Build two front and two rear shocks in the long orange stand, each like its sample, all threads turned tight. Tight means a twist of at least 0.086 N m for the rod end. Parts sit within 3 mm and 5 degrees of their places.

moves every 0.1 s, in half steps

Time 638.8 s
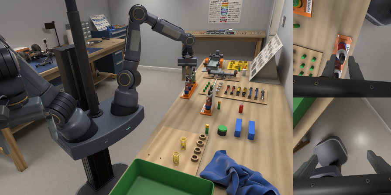C527 R414588356500600500408500460110e364525416 L556616532500600500402500517027e487520526

L500498500500396500500
L498498502500398500500
L498500502500398500500
L498500500500396500500
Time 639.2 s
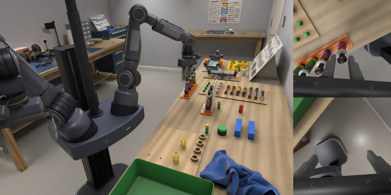C527 R414588356500600500408500460110e364525416 L556616532500600500418500443027e487520526

L500498500500398500500
L500498502500398500500
L500500502500396500500
L498500500500398500500
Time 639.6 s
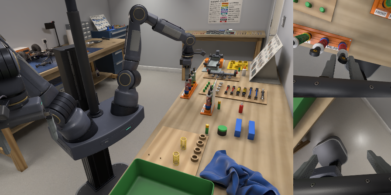C527 R414588356500600500408500460110e364525416 L556616532499600500483500401027e488520525

L498498500500396500500
L498498500500400500500
L500500500500398500500
L500500500500396500500
